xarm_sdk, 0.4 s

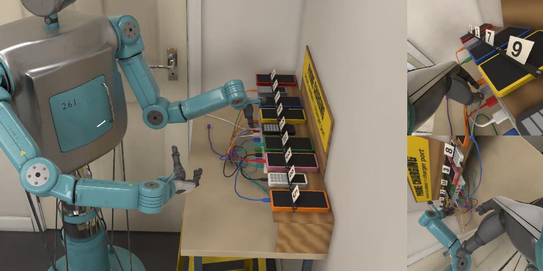R 433 125 201, -59 78 21, 35 48 -80, 96, tips 15 -12 123, 21 106 124, 4 106 125. L 357 553 101, 21 18 -96, 64 -77 0, 5, tips 15 -32 125, 16 -61 125, 6 -43 74. Base. Camera 1227 -711 1072, -54 62 -56, 75 66 0
right.set_servo_cartesian([432.8, 124.6, 200.6, -75.6, -34.1, 29.2])
right.set_gripper_position(850)
right.move_thumb(15.1, -12.0, 123.1)
right.move_index(21.2, 105.7, 124.2)
right.move_middle(4.1, 106.3, 125.3)
left.set_servo_cartesian([356.6, 553.2, 100.8, -179.8, -16.0, 39.4])
left.set_gripper_position(45)
left.move_thumb(15.0, -32.1, 124.6)
left.move_index(15.6, -61.0, 125.4)
left.move_middle(6.4, -43.5, 74.2)
base.move(0.0, 0.0, 0.0)

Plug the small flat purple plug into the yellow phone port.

right.set_servo_cartesian([432.8, 124.5, 200.7, -75.6, -34.1, 29.2])
right.move_thumb(15.0, -12.0, 123.1)
left.set_servo_cartesian([356.1, 552.9, 90.7, -179.8, -16.1, 39.4])
left.set_gripper_position(50)
left.move_thumb(15.1, -31.8, 124.7)
left.move_index(15.4, -61.5, 125.5)
left.move_middle(6.2, -43.4, 74.6)
base.move(0.1, -0.1, 0.0)
